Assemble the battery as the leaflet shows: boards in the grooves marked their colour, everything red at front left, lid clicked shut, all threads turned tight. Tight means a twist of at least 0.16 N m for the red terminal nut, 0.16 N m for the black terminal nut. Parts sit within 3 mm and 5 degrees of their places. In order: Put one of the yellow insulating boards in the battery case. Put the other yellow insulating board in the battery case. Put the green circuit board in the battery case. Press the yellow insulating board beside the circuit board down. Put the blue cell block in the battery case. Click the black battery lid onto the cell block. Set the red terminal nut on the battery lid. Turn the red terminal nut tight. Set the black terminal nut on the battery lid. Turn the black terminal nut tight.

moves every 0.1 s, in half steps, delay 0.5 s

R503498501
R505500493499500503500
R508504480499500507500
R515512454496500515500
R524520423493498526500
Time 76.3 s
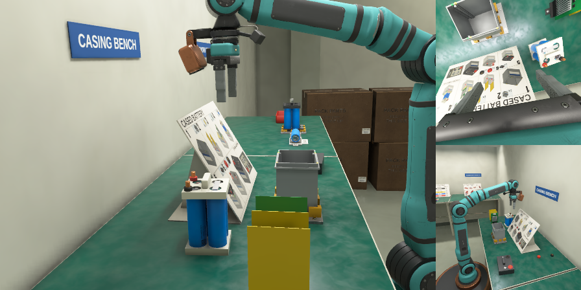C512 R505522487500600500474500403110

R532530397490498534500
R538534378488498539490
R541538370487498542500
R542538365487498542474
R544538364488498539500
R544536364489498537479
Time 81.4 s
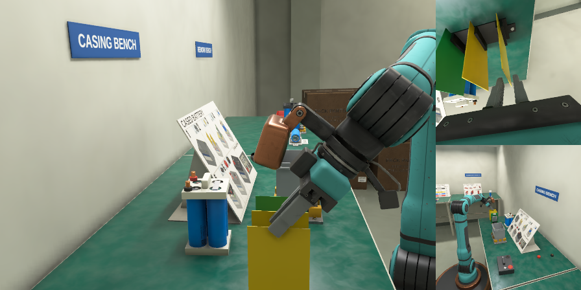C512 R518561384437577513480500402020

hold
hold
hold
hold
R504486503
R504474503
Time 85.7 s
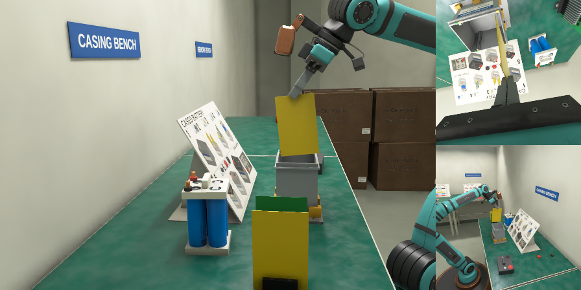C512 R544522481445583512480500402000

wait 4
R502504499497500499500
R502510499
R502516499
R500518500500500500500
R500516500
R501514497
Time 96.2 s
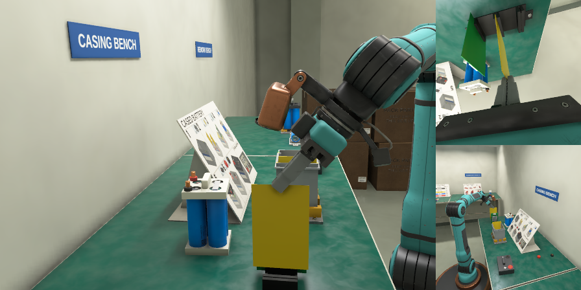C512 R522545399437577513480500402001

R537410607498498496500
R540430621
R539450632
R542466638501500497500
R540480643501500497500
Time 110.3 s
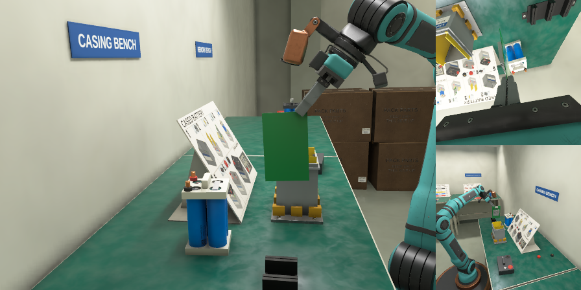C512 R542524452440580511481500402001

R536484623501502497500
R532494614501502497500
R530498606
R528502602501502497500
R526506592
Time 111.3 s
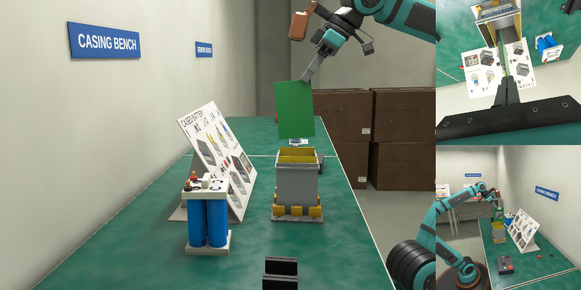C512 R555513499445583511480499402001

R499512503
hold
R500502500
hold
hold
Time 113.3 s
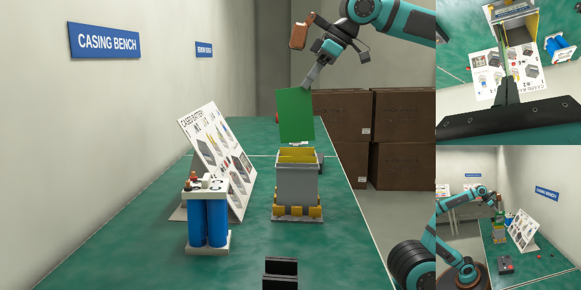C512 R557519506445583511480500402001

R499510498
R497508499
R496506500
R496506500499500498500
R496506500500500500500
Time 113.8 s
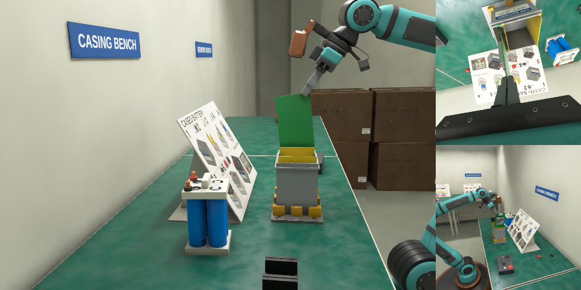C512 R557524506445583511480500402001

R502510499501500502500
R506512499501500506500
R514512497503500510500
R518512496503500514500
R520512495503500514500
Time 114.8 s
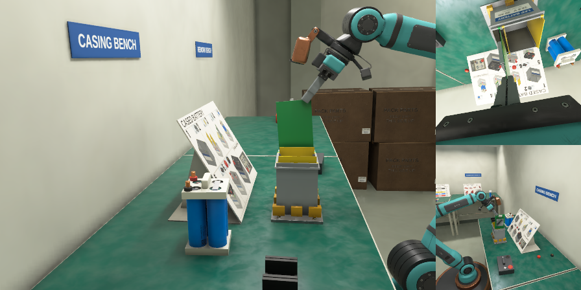C512 R558528506440579512480500402001

hold
R500510500
R500522500
R500544500
R499562498
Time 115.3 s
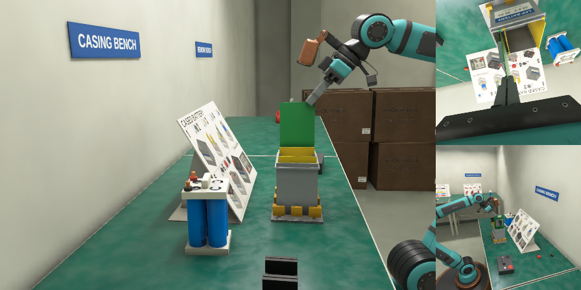C512 R560529506437576513480500402001

R500580500
R500590500
R502594499
R502590499
R502578499
R500566500
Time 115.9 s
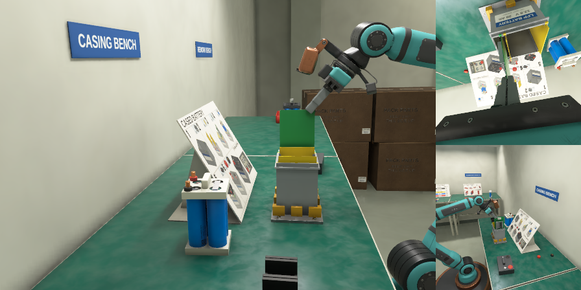C512 R560537506437577513480500402001

R500548500
R500536500
R500522500
R499514498
R499508498
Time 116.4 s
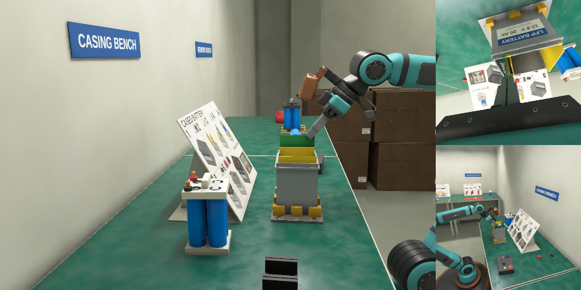C512 R560554506437576513480500402001

hold
R500500500
hold
hold
R500500500500500500510
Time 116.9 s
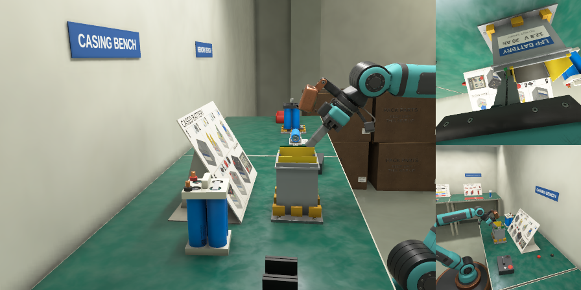C512 R560559506437577513480500402001

R501500502500500500507
hold
hold
hold
hold
hold
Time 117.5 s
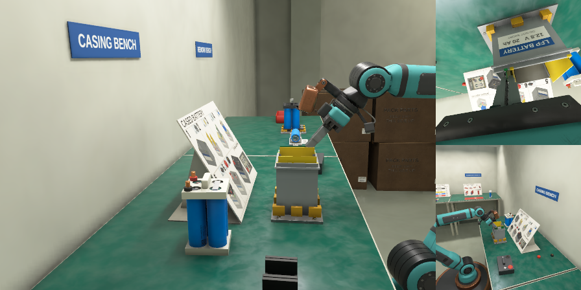C512 R560559506437576513480500402010

R499486498
R497472499
R495448498499502498500
R490434498496506497500
R478440495491516496500
R463454494485526496500
R448474490479534495500
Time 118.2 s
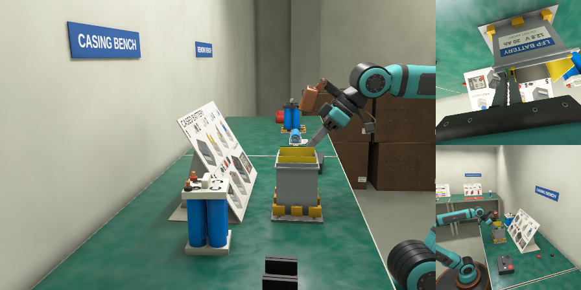C512 R560559506437576513480500402006

R440486487475540495500
R436492487474542493500
R434496484474544493504
R432496476476544492500
R430496463478544491505
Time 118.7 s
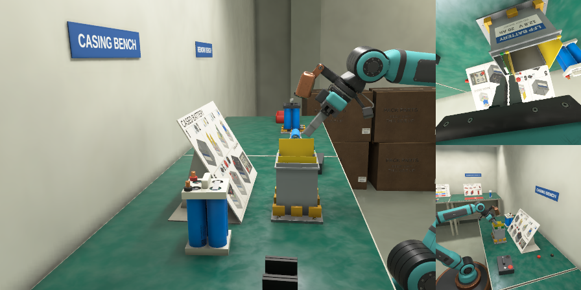C512 R557549505439578514471495404006

R428494449479546490500
R424494437481546489508
R421494427483548488500
R420496419485548487507
R417496409487548487500
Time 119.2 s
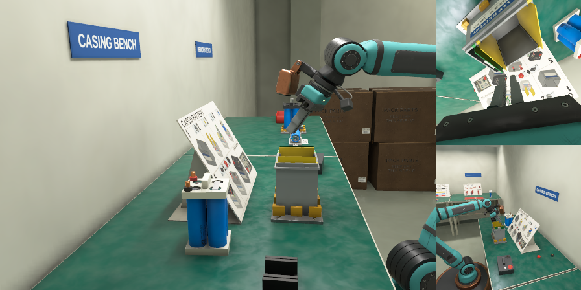C512 R545547502448584517445482418015

R416496403487548487503
R413496396488548486500
R412498394490548485500
R411502392491548482500
R409504393493548481500
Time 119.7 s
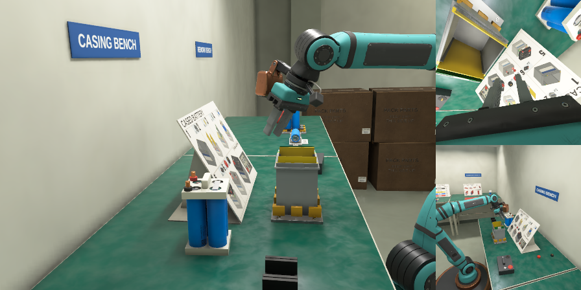C512 R530546490460589521421479442029

R409510393495548480500
R409514393496548482500
R414520398496546482500
R419520404496542484500
R436518425497534486500
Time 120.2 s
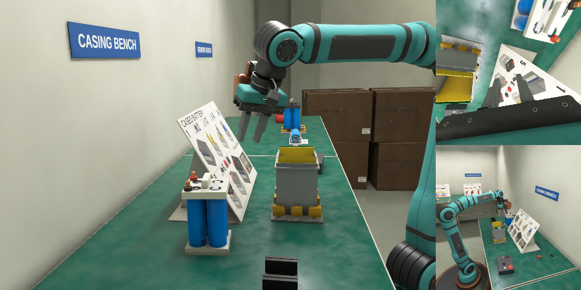C512 R513546470477594525405485472032

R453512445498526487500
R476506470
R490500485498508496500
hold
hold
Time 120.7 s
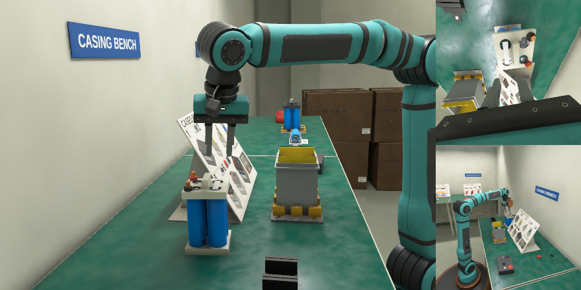C512 R496550450497596526400496502032

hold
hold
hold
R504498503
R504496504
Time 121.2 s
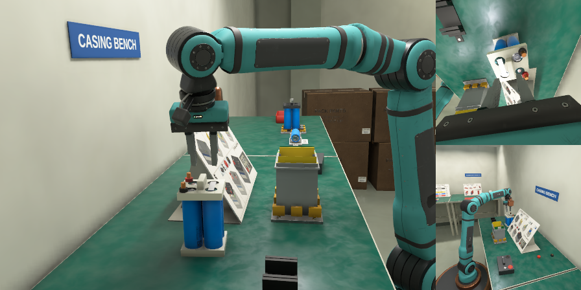C512 R491551444503597526401500511032

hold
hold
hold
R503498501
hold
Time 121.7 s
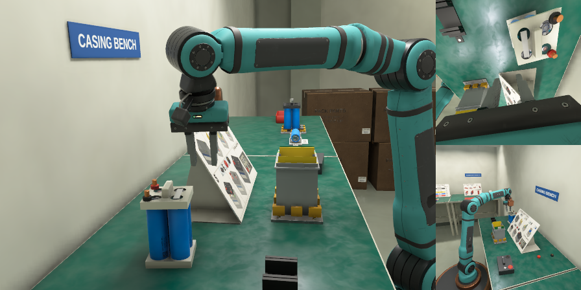C512 R491551444503597526401500511032

hold
R491498496
R474500488500498500500
R444506477500496500500
R420512464500494500500
R409516460500492500500
R414522462
R438528475
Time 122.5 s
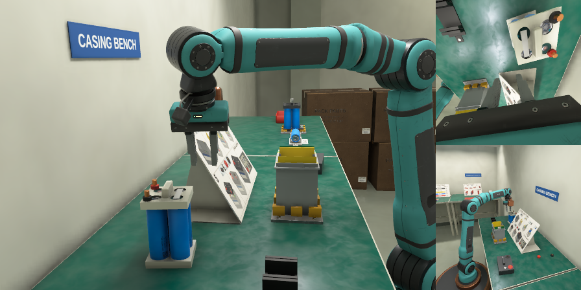C512 R490551444503597526401500511032

R463532485499496503500
R484536495
R495536498
R500530500500500500500
R500522500
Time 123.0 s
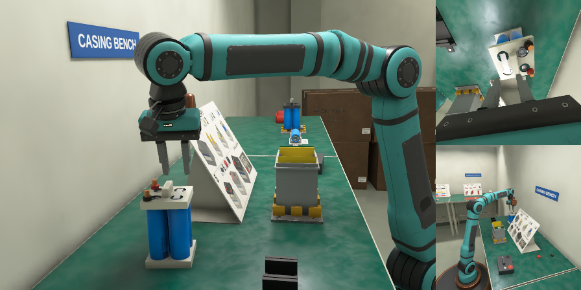C512 R474555437503597526400501507032

R503510501
hold
hold
hold
R503498501500500500468
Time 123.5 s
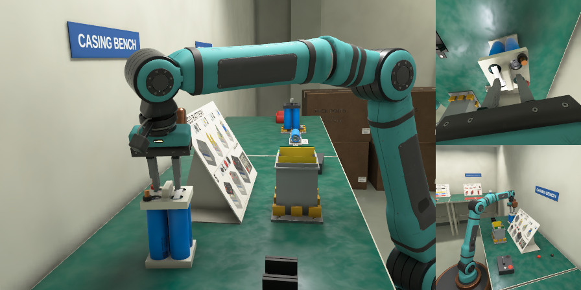C512 R472562436502597526400500506032

hold
hold
hold
hold
hold
hold
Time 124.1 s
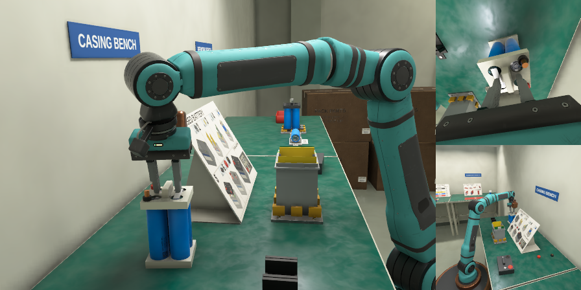C512 R472562436502597526400500507018

hold
R503482501
R504464503
R509440504500494500500
R517414507498488501500
R531410513499474503500
R541410515499462503500
R548424521501452502500
R552430523500448500500
R554440527500448500500
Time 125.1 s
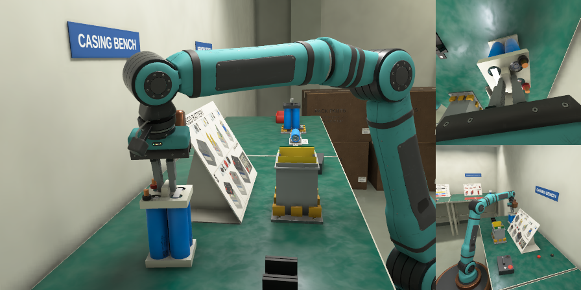C512 R472559436503597526400501505014

R552446528500448500500
R553446530501448502500
R552446528500448500500
R552448528500446500500
R550448529500446500500
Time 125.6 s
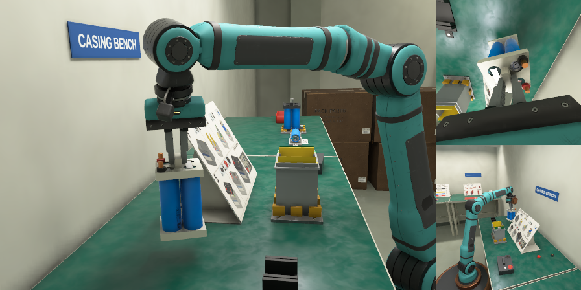C512 R480546440495597525402501478014

R550450529500446500500
R548448530498448501500
R548448530498448501500
R547450532501448502500
R547448532501446502500
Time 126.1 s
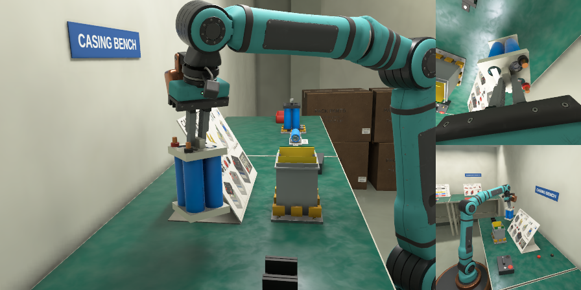C512 R489539445487597522416501446014

R546450531501446502500
R548450530498446501500
R546450529498448501500
R546450531498448501500
R545450531501448502500
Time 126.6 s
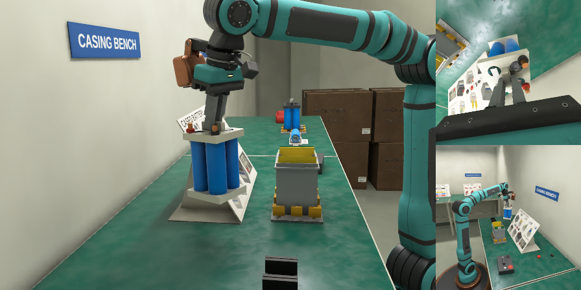C512 R497532451480597515441501420014

R545452531501448502500
R547452532499446503500
R548452534498446501500
R548454534498446501500
R549456536498448501500
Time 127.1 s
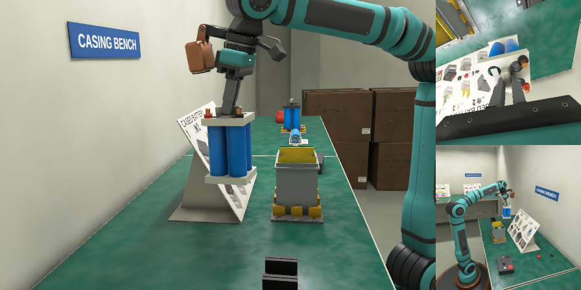C512 R506525456477597506473500404014

R551460535498448501500
R552462537499448503500
R554464538499446503500
R554468540499446503500
R555470539498446501500
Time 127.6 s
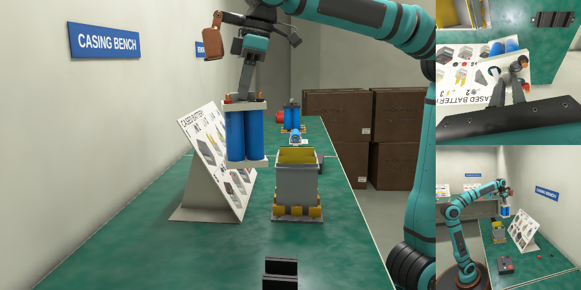C512 R514518462476597497509499400014

R555474544500448500500
R555478544500448500500
R558482545498448501500
R558484545498448501500
R559488547498448501500
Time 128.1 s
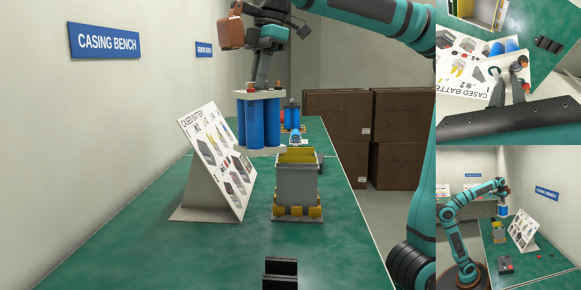C512 R524514469478597488544499410014

R557490548498446501500
R557494548498446501500
R557498548498446501500
R557500548498448501500
R556502546498450501500
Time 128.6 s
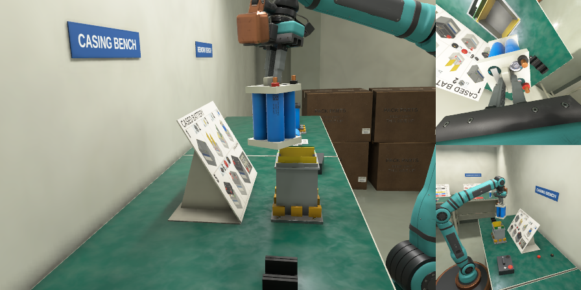C512 R534512477484597481572498431014

R546504539498458501500
R536508531500468500500
R524510522500480500500
R515514513
R507512505
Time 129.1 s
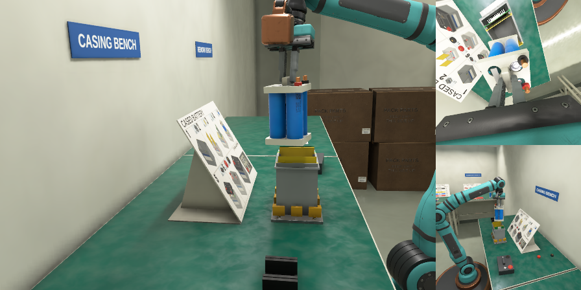C512 R545514486492597476592498461014

R504504503
R503496501
hold
hold
R503488501497498499500
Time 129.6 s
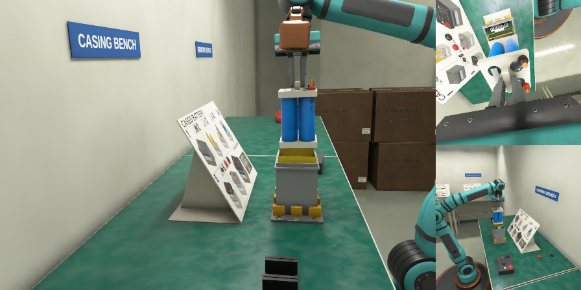C512 R550518491496597474598498479014

hold
hold
hold
R503488501500500500500
hold
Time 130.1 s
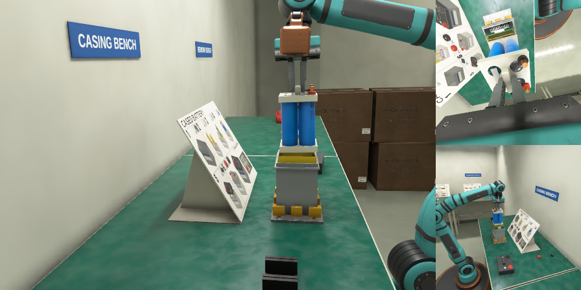C512 R550519491497597474598498479014

R503490501499500498500
R501498502498500496500
R499504503497500495500
R495510503498500492500
R495510503
R496510502
R498508501499500498500
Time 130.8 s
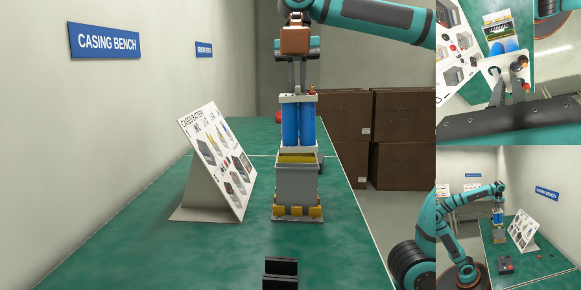C512 R550520491498596474598497480014

R501502502
R499498503
R496492504
R493490504
R493488504
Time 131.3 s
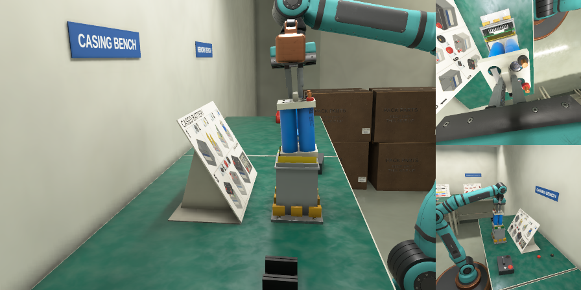C512 R549524492501596473598494480014

R495490503
R498492501
R504496500499500503500
R511498499500500504500
R517500498500500509500
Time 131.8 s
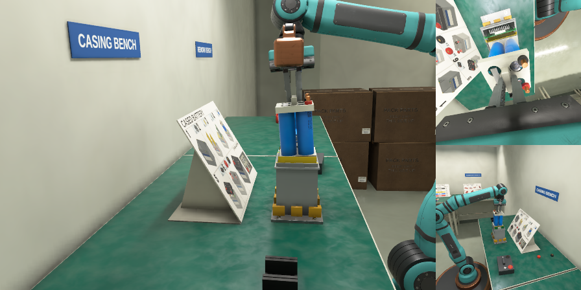C512 R547526492501596473598493480014

R521498498501500511500
R520496499500500509500
R513492500501500506500
hold
R504488500
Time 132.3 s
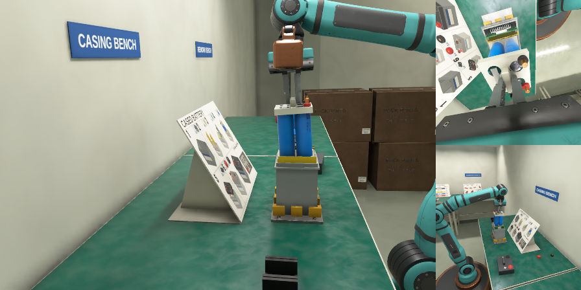C512 R548527492499596474598495480014

hold
hold
hold
hold
R502488499
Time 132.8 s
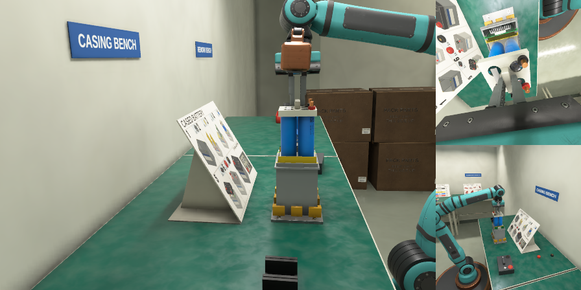C512 R550529492495596474598500480014

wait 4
R504496500
R504510500
R504532500
R503554501
R503570501
R503580501
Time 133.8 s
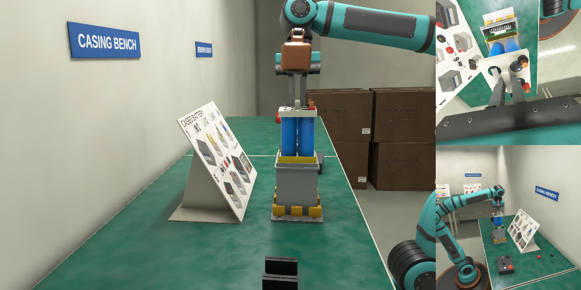C512 R550529491495597474598500480014

R503582501
R505578502
R505566502
R504552500
R503536501
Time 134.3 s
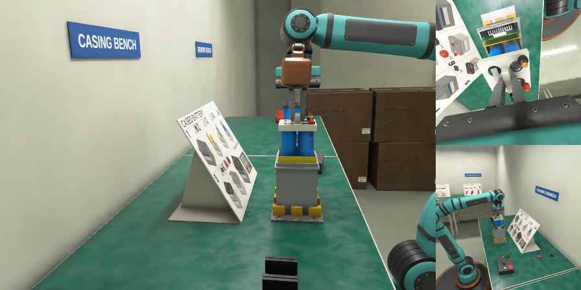C512 R550541491494596474598500480014

R503522501
R503512501
R503504501500500500500
R503496501
hold
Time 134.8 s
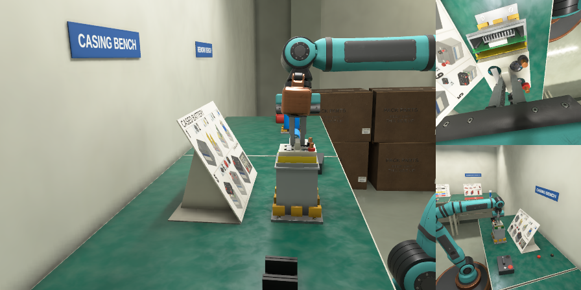C512 R550556491495596474598500480014

hold
R503502501502500499513
hold
hold
hold
hold
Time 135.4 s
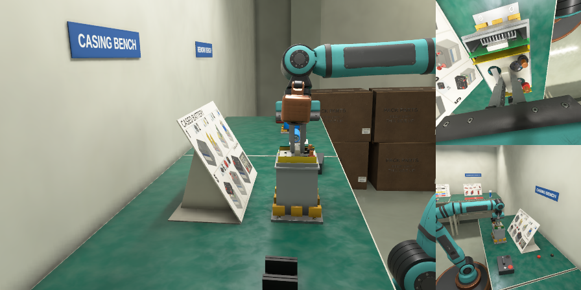C512 R550559491495596474598500480014

hold
R502486499
R502470499
R503446501501502502500
R504430503500508504500
